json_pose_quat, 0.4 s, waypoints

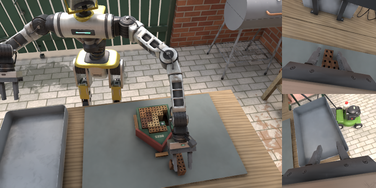R 426 -301 203, 64 3 -77, 5 -100 0, 45. L 675 491 76, 69 11 -72, 16 -99 0, 52. Base. Camera 973 307 916, -64 -1 -77, -3 100 2
{"right": {"position": [0.426, -0.301, 0.203], "rotation": [0.009, -0.939, -0.023, -0.342], "gripper": 0.045}, "left": {"position": [0.675, 0.491, 0.076], "rotation": [0.029, -0.923, -0.076, -0.375], "gripper": 0.052}, "base": [0.000, 0.000, 0.000]}

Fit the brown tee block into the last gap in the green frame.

{"left": {"position": [0.675, 0.491, 0.077], "rotation": [0.029, -0.924, -0.077, -0.375], "gripper": 0.018}}
